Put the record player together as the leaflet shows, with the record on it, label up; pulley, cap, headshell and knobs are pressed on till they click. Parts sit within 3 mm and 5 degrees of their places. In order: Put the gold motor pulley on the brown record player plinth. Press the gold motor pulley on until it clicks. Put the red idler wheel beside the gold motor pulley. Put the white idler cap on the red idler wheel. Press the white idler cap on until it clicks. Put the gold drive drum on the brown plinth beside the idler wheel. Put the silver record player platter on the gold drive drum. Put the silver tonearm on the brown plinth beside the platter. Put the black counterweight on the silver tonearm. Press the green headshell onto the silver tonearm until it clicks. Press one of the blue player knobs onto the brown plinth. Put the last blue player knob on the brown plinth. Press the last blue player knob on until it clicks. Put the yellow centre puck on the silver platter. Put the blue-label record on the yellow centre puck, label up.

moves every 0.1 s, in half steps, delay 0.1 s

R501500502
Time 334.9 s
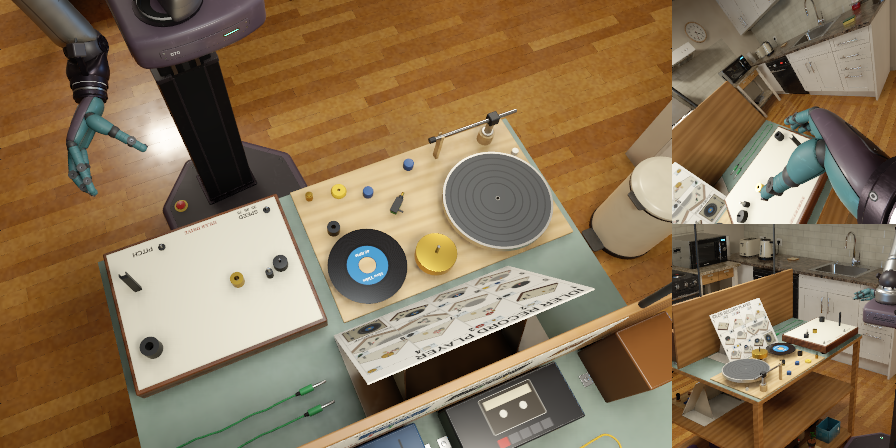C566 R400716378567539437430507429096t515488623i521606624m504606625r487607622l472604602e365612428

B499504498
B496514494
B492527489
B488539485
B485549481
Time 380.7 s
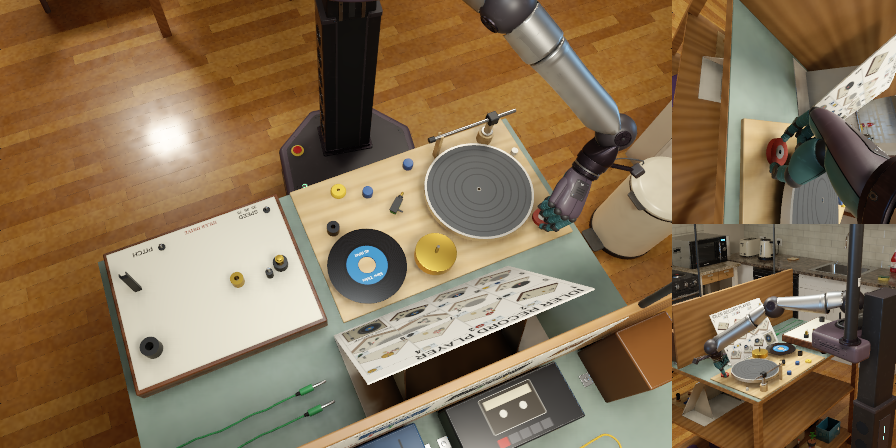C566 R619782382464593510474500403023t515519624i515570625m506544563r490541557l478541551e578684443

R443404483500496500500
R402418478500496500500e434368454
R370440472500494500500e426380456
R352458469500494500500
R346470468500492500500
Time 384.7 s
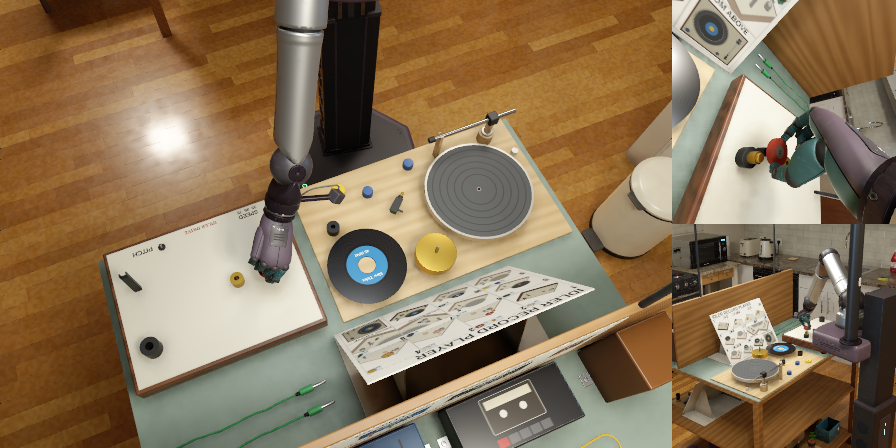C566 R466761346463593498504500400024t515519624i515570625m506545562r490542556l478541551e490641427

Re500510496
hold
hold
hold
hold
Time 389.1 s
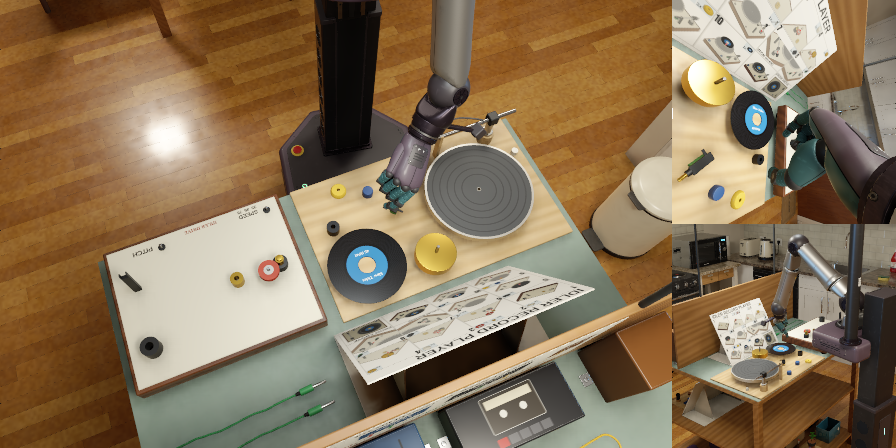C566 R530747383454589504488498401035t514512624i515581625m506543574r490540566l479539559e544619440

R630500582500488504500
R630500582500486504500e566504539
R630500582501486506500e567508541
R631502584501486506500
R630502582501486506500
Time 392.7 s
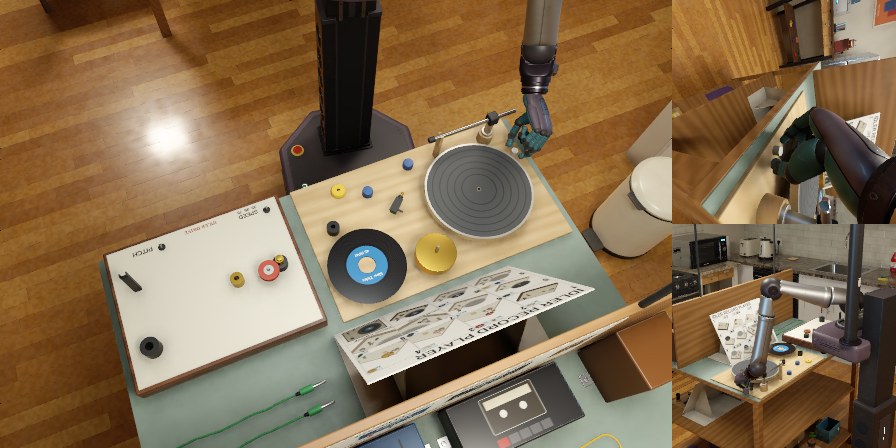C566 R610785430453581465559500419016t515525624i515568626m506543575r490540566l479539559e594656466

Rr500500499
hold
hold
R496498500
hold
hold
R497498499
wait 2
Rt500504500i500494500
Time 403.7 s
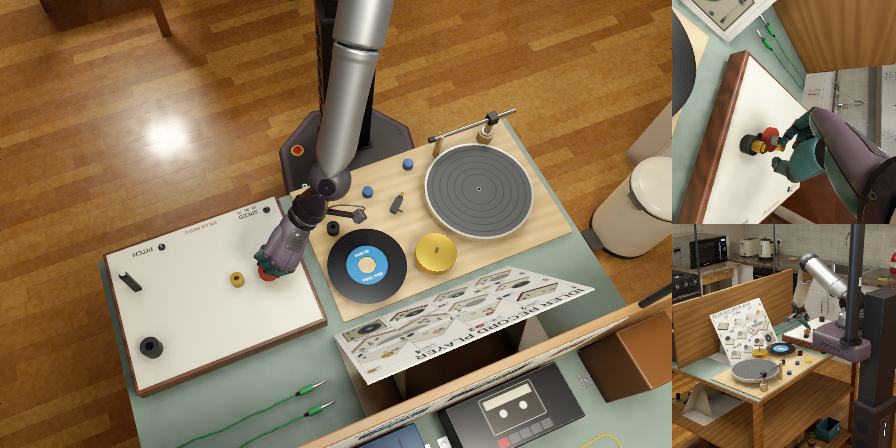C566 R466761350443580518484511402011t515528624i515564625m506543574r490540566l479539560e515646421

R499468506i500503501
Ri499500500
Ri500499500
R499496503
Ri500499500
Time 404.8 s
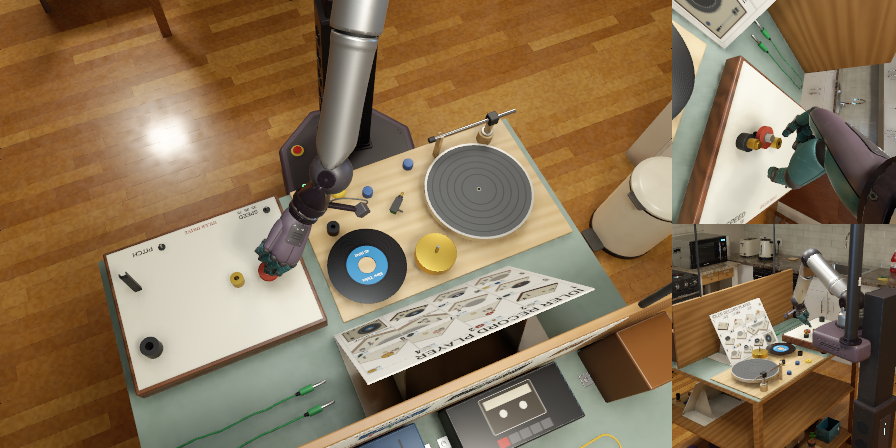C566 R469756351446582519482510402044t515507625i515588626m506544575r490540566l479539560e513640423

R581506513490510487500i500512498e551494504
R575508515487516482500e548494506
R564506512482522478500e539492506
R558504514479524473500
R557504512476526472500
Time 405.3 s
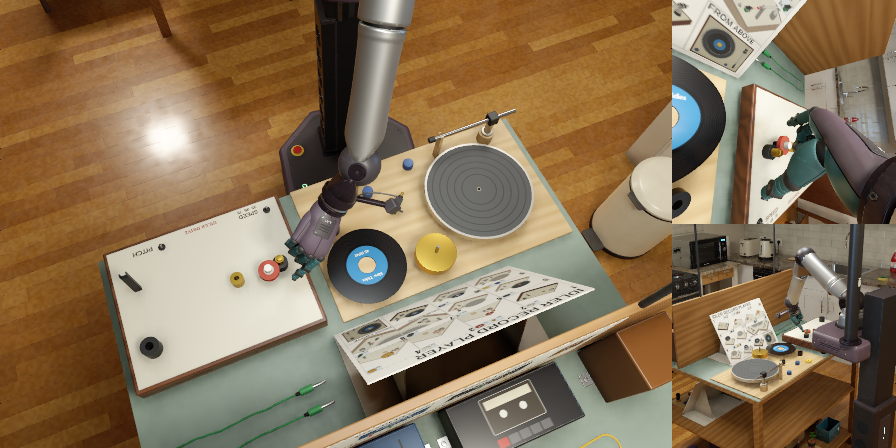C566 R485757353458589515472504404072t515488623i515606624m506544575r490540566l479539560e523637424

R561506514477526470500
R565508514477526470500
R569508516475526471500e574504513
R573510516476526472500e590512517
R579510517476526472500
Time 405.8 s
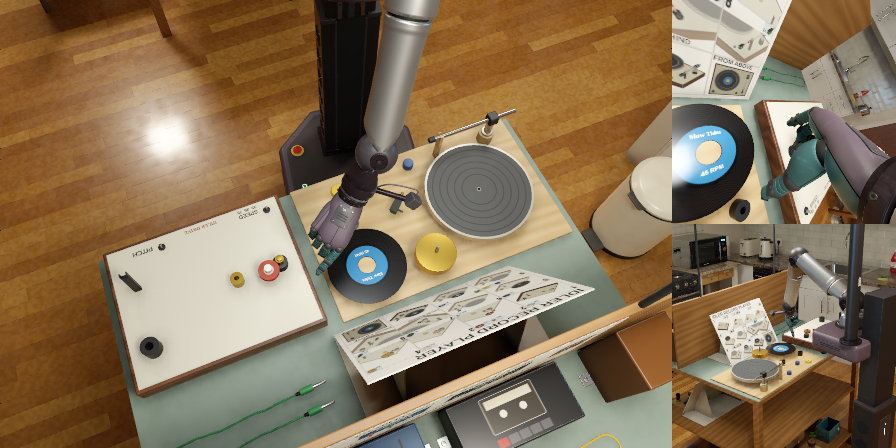C566 R500759355480598504454495411072t515488623i515606624m506544575r490540566l479539560e534636426

R580510519477526470500
R580510519477526470500e585520528
R577512518475528471500e548508520
R574512518475528471500
R569512516475528471500
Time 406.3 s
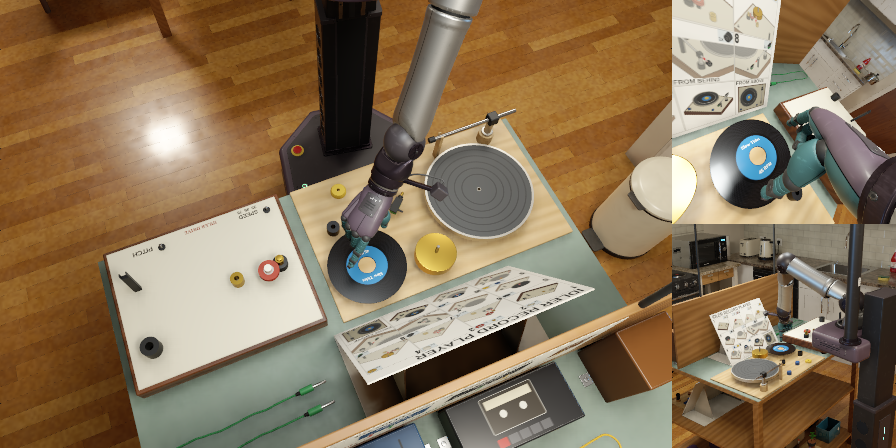C566 R518761358500599489437491423072t515488623i515606624m506544575r490540566l479539560e553640432

R566510516474526469500
R563510515474526469500
R561508514476526468500
R559508513477524470500
R558508514479522473500
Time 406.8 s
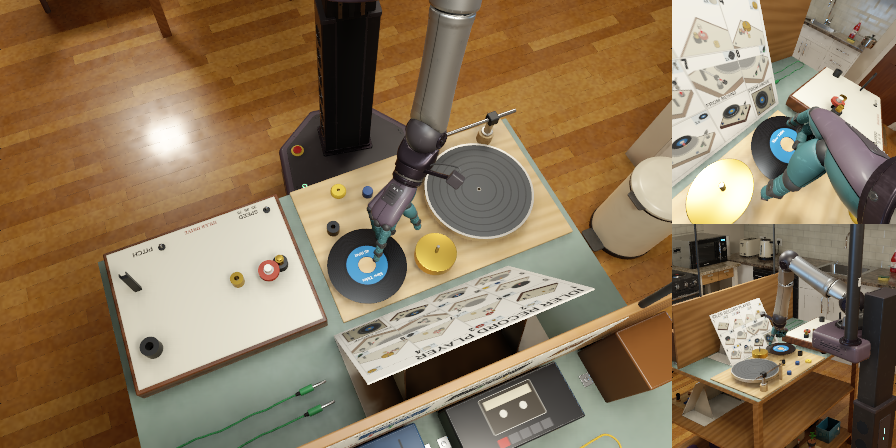C566 R533764360517593469421494438072t515488623i515606624m506544575r490540566l479539560e550638431

R562510513483518480500
R570510515489512486500
R572510514491510489500
R567510513491510489500
R544506510
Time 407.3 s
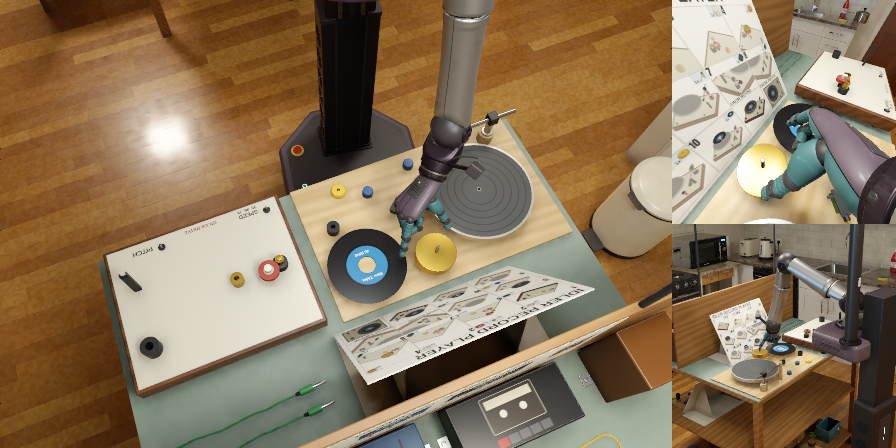C566 R548766362525587457414499448072t515488623i515606624m506544575r490540566l479539560e553640432

R522502505497504495500
hold
hold
hold
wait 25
R500518496
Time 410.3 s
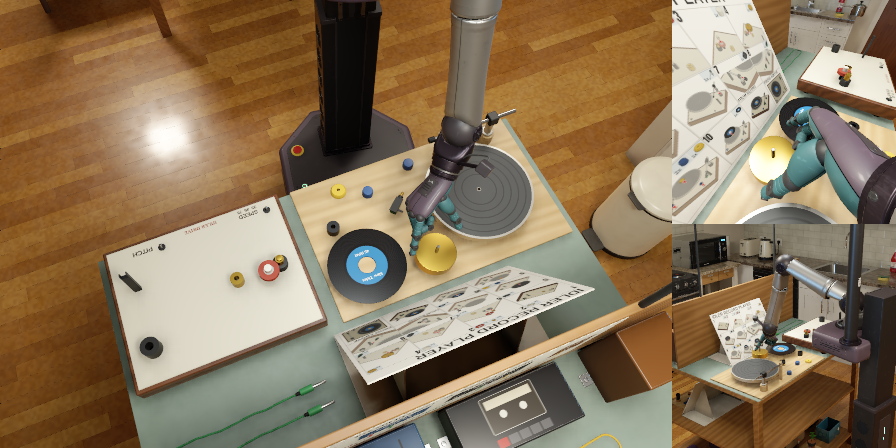C566 R552766363526585454413500451072t515488623i515606624m506544575r490540566l479539560e555641432

R501534490
R502546487
R502544487
R502542492
R500538496
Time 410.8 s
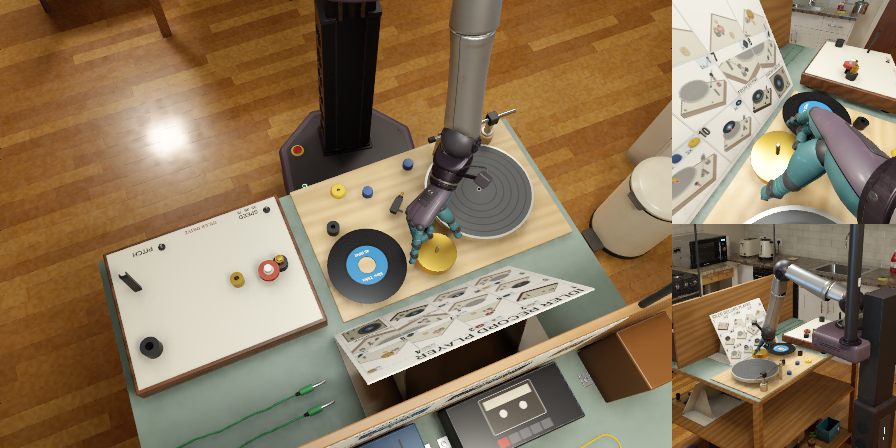C566 R553774360526585454413500451072t515488623i515606624m506544575r490540566l479539560e556648430

R499524498
hold
R498502501
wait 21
Rt500511502i500496502
hold
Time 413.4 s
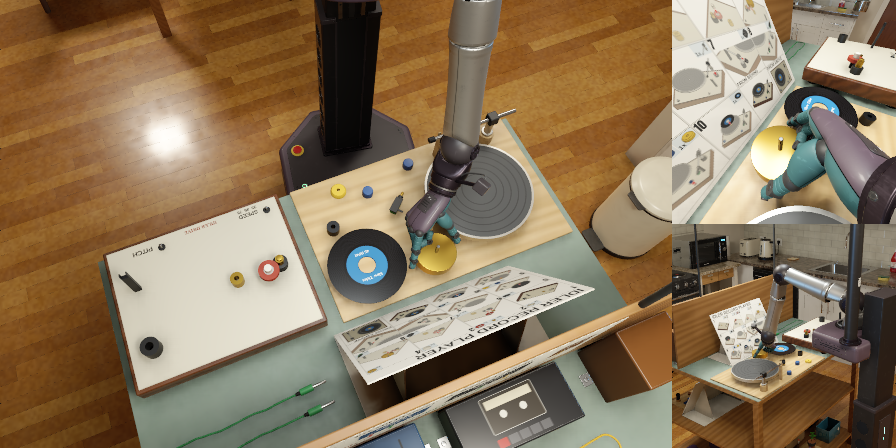C566 R553778360526585454413500451072t515488623i515606624m506544575r490540566l479539560e556653429

Rt500509501i500495501
Rt500501500i500493500
Rt500499500
Rt500505501i500497501
Rt500516501i500491502m500500498r500500498l500500498
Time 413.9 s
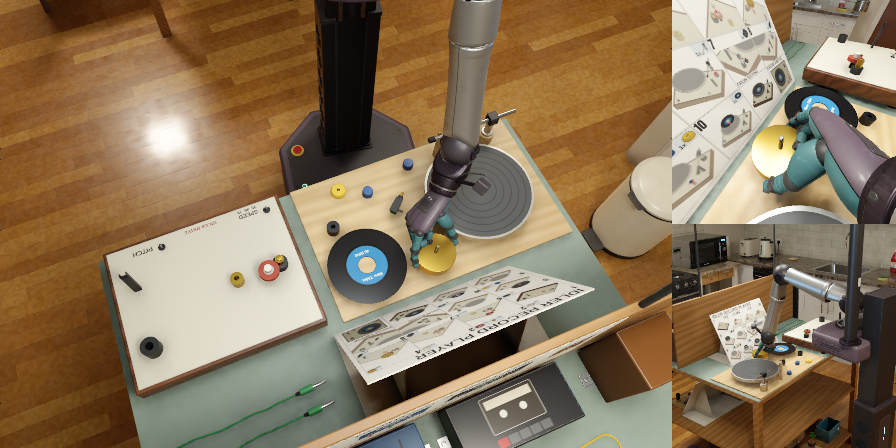C566 R553778360526585454413500451060t515495624i515597625m506544575r490540566l479539560e556653429

Rt500523501i500483503m500500497r500500497l500500497
Rt501524501i501479502m500500497
Ri501478502m500500497r500500497l501500497
Rt501523500m500500497r500500497
Rm500500497r500500497l501501498
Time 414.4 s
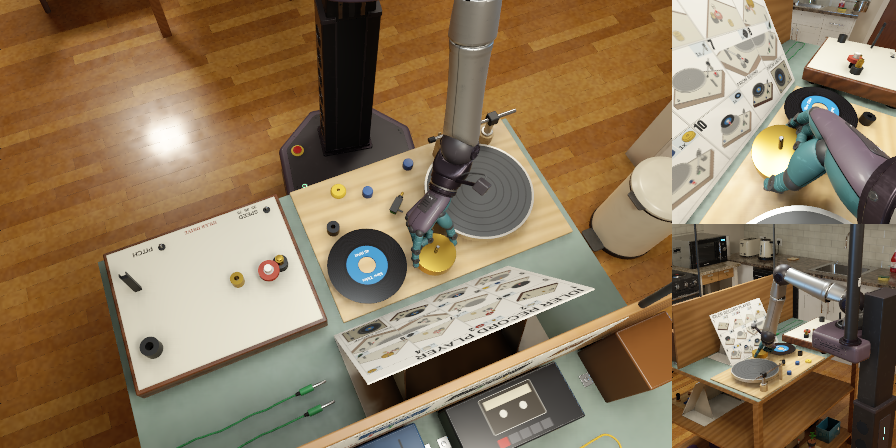C566 R553778360526585454413500451057t515498624i515596626m506544570r490540562l479539556e556653429

Rm500500497r500500497l500500498
hold
Rm500500497r500501497l500500498
R497486502
R497472502m500500497
R498460501m500501498r499501499l500501499
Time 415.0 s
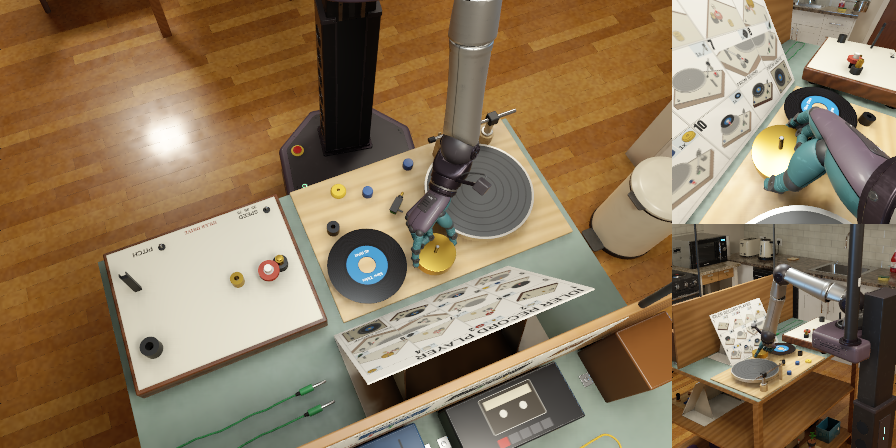C566 R553778360526585454413500451057t514499624i515596626m506544565r491541557l479540552e556653429

R497452502
R491440501497502499500
R479428501500504500500t502523500m500501499r500501499l500501499
R450418495500514500500
R418414489500522500500
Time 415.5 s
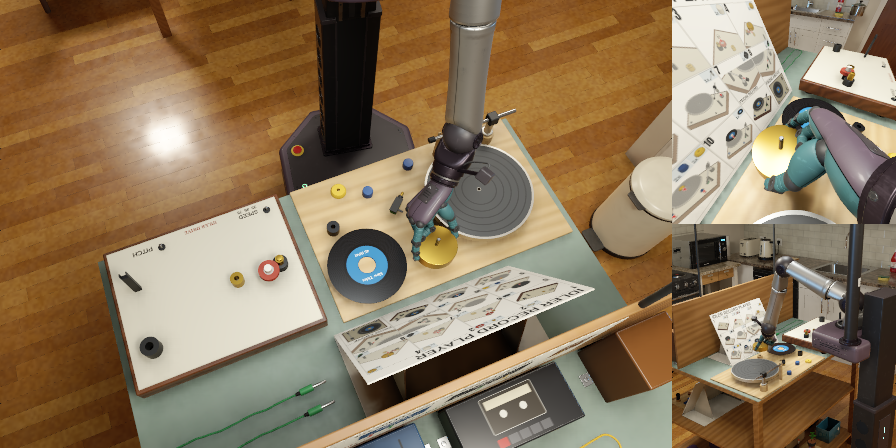C566 R551766360525585453412500452057t514499624i515596626m506545563r490542556l478541551e555644431

R390416485500528500500
R374420482500532500500e450444507
R362434482500534500500
R357446482500536500500
R352464481500536500500
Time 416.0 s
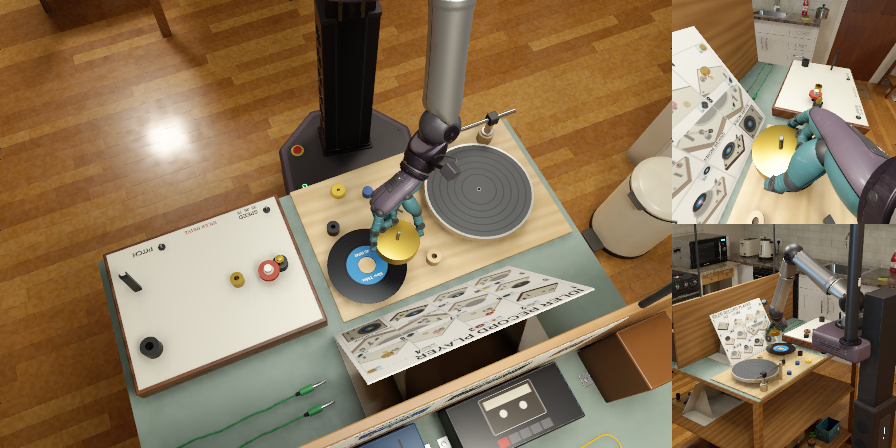C566 R527750356515585449404500472058t514499624i515596626m506546563r490542556l478541551e545630433

R351474479500536500500t503523501r500501500
R348486478500536500500
R346492479500538500500
R349498480498538501500
R352502481498538501500
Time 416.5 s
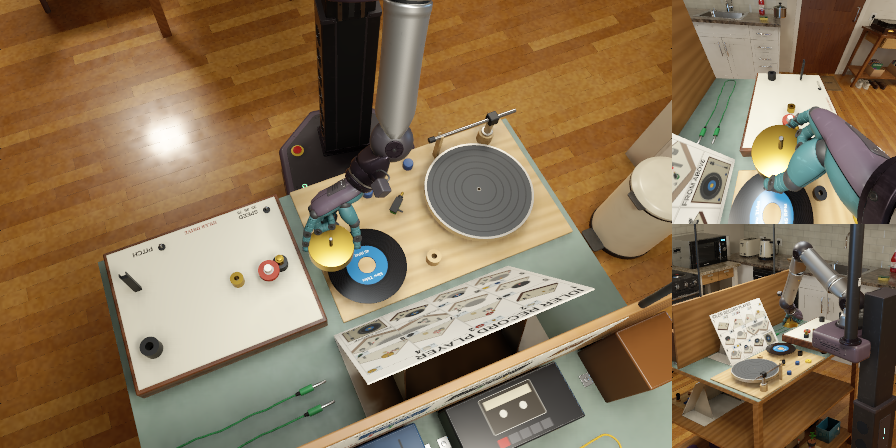C566 R494746351500585447400500500058t515499624i515596626m506546563r490543556l478541551e530630429

R362506482498534501500
R370508484500528500500
R379512483500524500500e435546479
R385516484500524500500
R393522486500524500500
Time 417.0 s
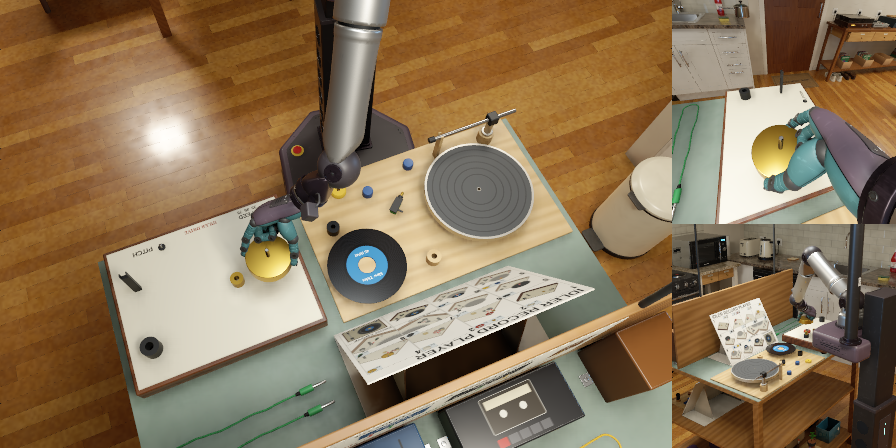C566 R465749346488585448402500522058t515499624i515596626m506546563r490543556l478541551e513637424

R403528487500524500500
R429538492498516501500
R458546497
R484536501
R497518502
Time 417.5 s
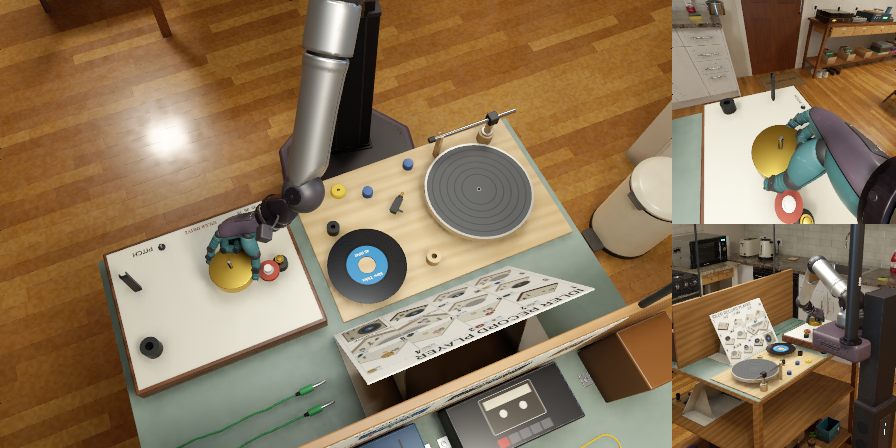C566 R448757344482585450406500534058t515499624i515596626m506546563r490543556l478541551e503649421

hold
R502498503500500500500
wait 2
R502500503497500499500
R502502503496500500500
R502506503
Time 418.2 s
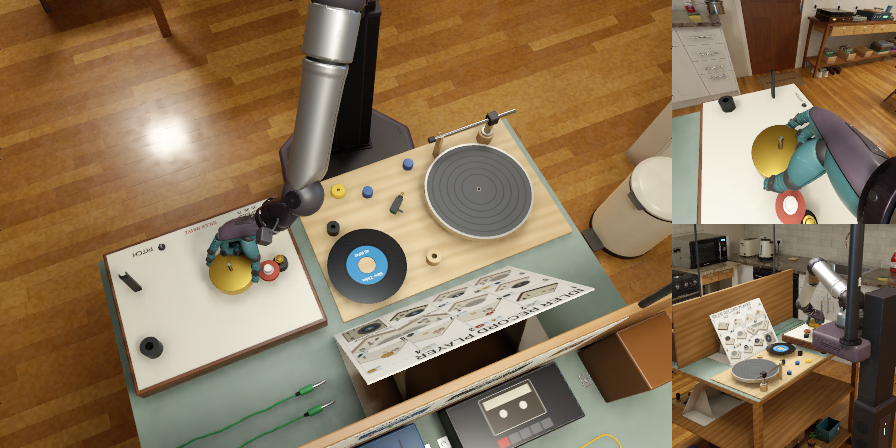C566 R448759344482585450406500534058t515499624i515596626m506546563r490543556l478541551e502652420

R501508502
R501508502
R501508502
hold
hold
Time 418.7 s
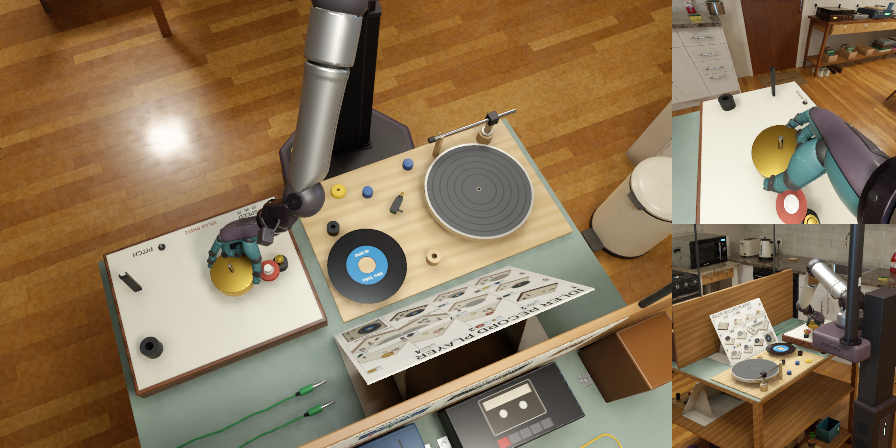C566 R448761344482584449406500534058t515498624i515596626m506546563r490543556l478541551e503654420

hold
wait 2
R502496503
hold
hold
R502510503
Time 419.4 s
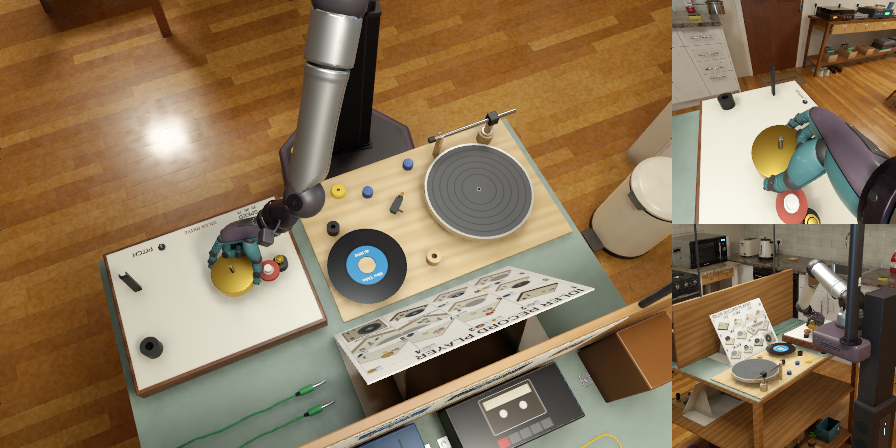C566 R449762344481584449406500534058t515498624i515596626m506546563r490543556l478541551e503654419

R502524503
R502524503
hold
hold
hold
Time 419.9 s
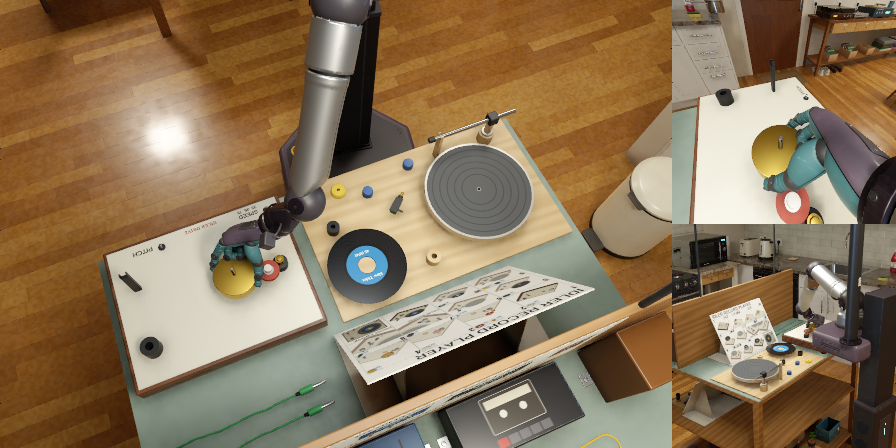C566 R449765344481584449406500534058t515499624i515596626m506546563r490543556l478541551e503657419

hold
hold
R500500504
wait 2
R501500502t501518501i500485502
Rt500506501i500495501
Rt500499500i500501500
R499498503t500497500i500503500
R500496504t500496500i500504499
R500492504t500490498i500506498m500499505r500498503l500500503
R501478506t500493498i500505498m500498507l500499503
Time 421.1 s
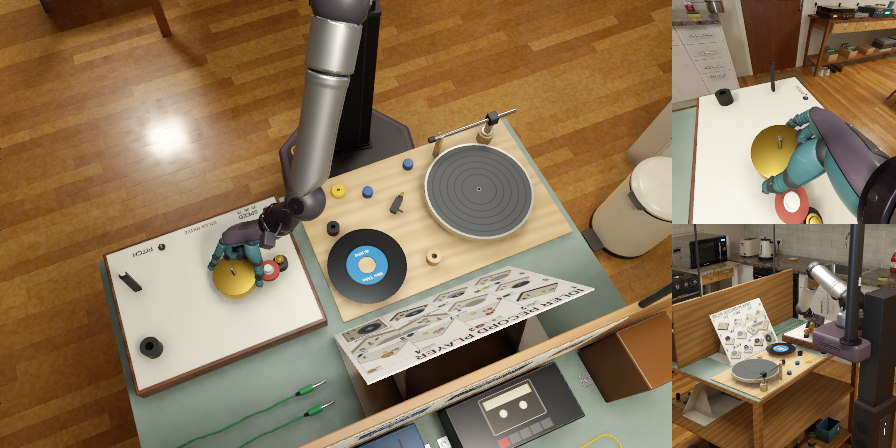C566 R449765344481584449406500534065t516494624i516601625m506545563r490543556l478541551e503658419

R504460507i499507498m500498507r500498507l501498506
R504442510i499506498m500500506r500500504l500499504e512452509
R505434511i500502499m500500504r500500503l500500503e510444513
R505432511m500500503r500500502l500500502
R503436512l501499502
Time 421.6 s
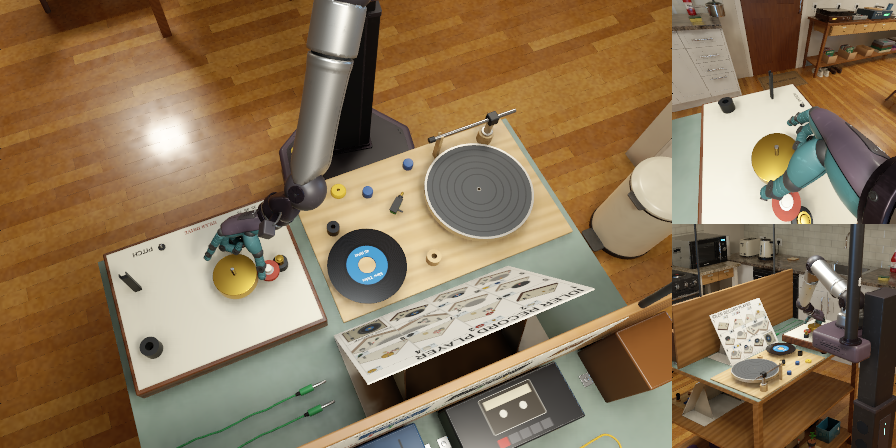C566 R449756345482584448406500534072t516488622i515606623m506544573r490541563l478540557e504650420

R501456509r500500502l501500501
Rr500500502l501500501
R499492503l500500501
Rr500499501
hold
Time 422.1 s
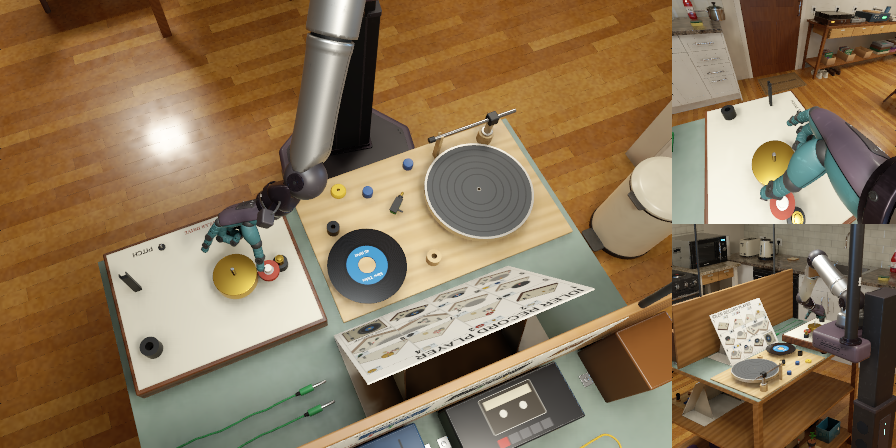C566 R450749346481584449406500534072t516488622i515606623m506543574r490541566l479539560e505642423

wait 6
Ri501500500m500500504r500500501
Ri503500501m499503521r499499513l501499504
Ri504500501m498523542r498511539l501500525
Ri504500501m498555544r495545552l497523545
Rm499552527r498561538l492558538
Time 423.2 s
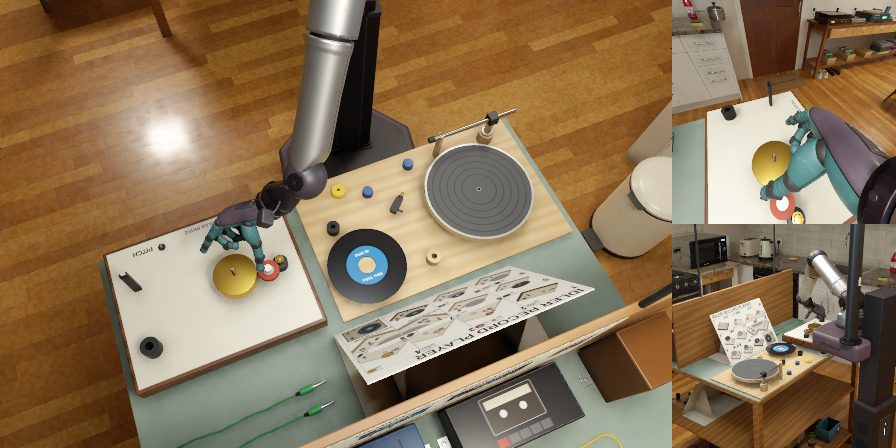C566 R450749346481584449406500534078t516488622i519606624m505555609r489543596l480537577e504642423

Rm500536507r500548514l492561515
Rm500516500r501526500l496537498
Rr500511499l500513495
Rr500506499l501506497
hold
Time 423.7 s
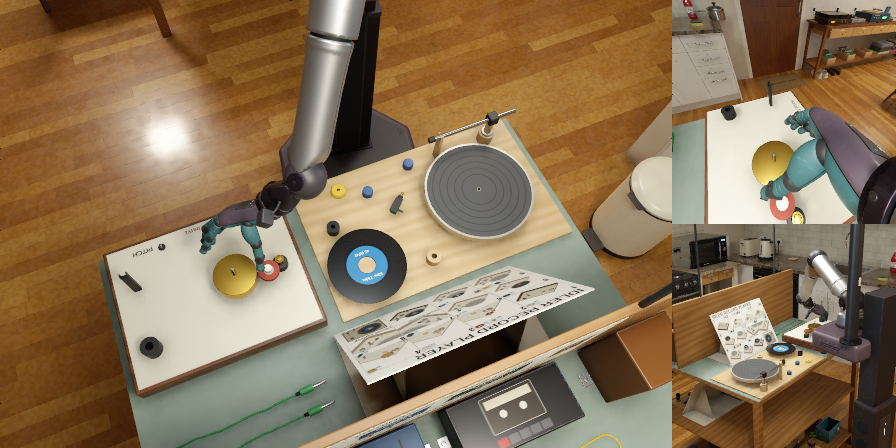C566 R450749346481584449406500534096t516488622i521606624m504605626r487605622l472600605e504642423

hold
hold
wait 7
R522502517500498493500t499509502i500494501m500496499r500495500l500497502
R548508532502496485500t499519502i500484501m500489500r500488500l500491505
R578514551504494476500m500488500r500488500l500491505
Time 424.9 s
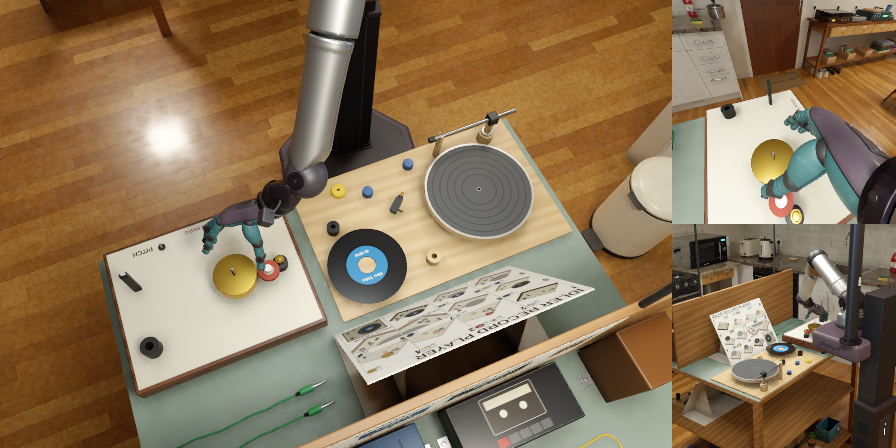C566 R451749347484584449406502534094t515493624i521601625m504603625r488603622l472602603e504642423

R598518564507494472500t500512500i500489500m500488500r500488500l500491504
R611522573507492470500t500512500i500488500m500488500r500488500l500489503e516450523
R614524575507492470500t500507500i500488500m500488500r500488500l500488502
R617524576508492467500t500506500i500495500m500488500r500489500l500490500
R617524576507492463500t500503500i500496500m500495500r500495500
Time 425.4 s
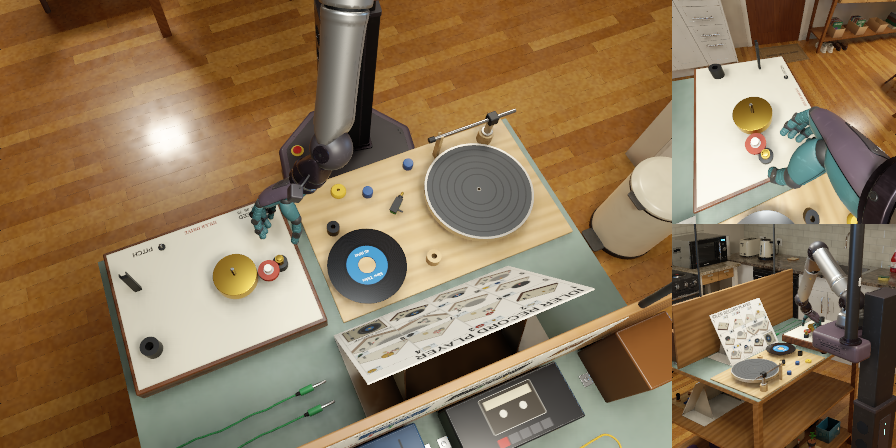C566 R474754361504588452407520529053t515513624i521579625m504583625r488583622l473582611e507632427

R614524575508490460500t500503500m500496500r500497500l500500499
R613526576508490460500m500499500l500500499
R614526575509490461500t501509499i500495499m500496499
R616526574507490463500t500501500i501500500m500499500r500499500
R617526576508488460500l500500501e478496506
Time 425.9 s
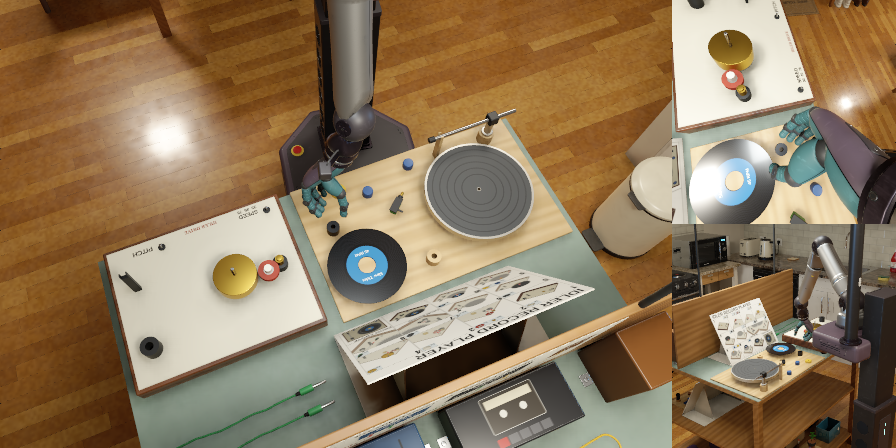C566 R500760377531585458414544525040t515520624i521574625m504576625r488578622l473579609e505625432

R614526575508488460500
R607524570507490463500t500498500i500501500
R602524566506492468500
R595524563507492472500
R594522562505492474500
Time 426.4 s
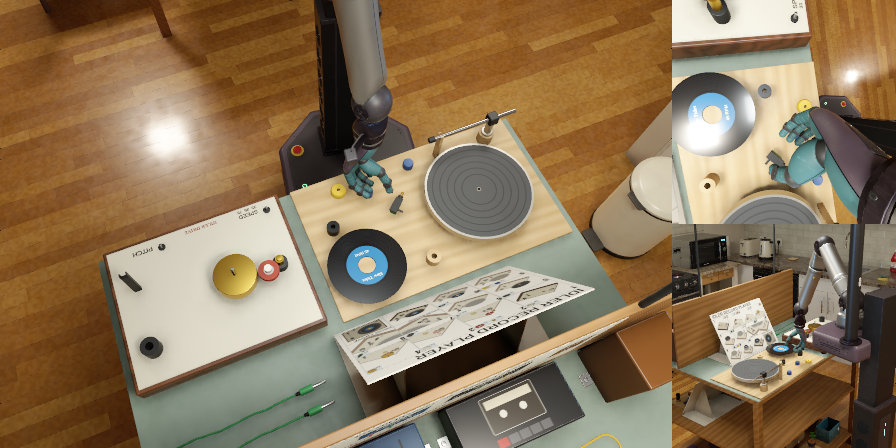C566 R525765392555575465427564522045t515517624i521577625m504576625r488577622l473579610e502625432

R592522561505494474500
R591522559505494474500
R583520555506494475500
R572516548505494478500
R546510533
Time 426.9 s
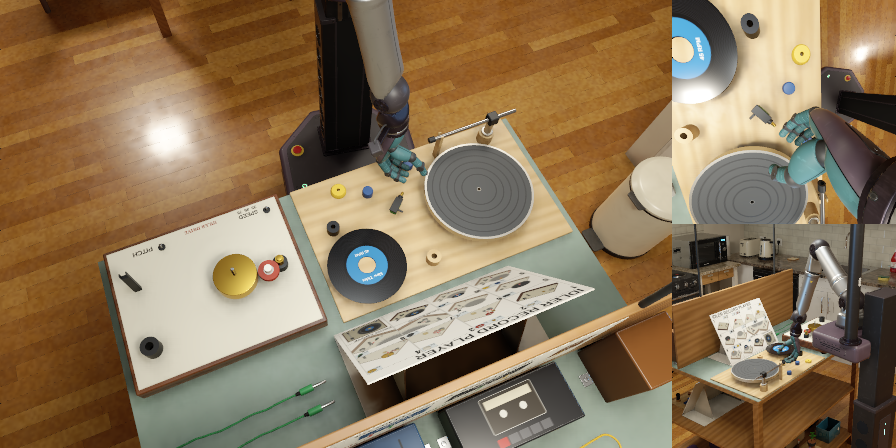C566 R545769404570565471439576522045t515517624i521577625m504576625r488577622l473579610e506629429

R522506517502498492500
hold
R499500503
hold
hold
